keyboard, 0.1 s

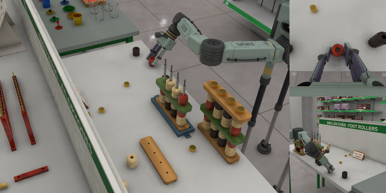R 45 988 1473, -58 77 -27, -42 0 91, 38. Base. Camera 1021, 0 64 77, 100 0 0

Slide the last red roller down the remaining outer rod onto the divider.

> x38
